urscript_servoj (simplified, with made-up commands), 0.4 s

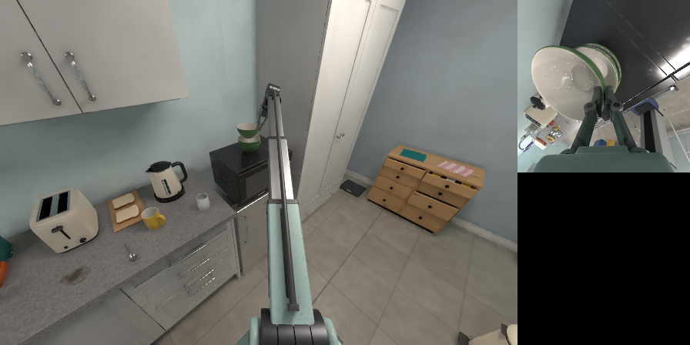R joints 40 109 268 293 20 -107 15, 845 -563 373, 22 25 -94, -72 -62 -33, 5. Torso joints 683. Base. Head -39 35. Camera 23 114 780, 63 -52 -58, -63 -77 0
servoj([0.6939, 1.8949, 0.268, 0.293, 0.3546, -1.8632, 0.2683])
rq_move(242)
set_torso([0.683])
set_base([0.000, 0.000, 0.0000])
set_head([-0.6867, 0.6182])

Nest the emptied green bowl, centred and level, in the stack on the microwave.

servoj([0.6961, 1.8912, 0.264, 0.289, 0.3524, -1.8437, 0.2584])
rq_move(255)
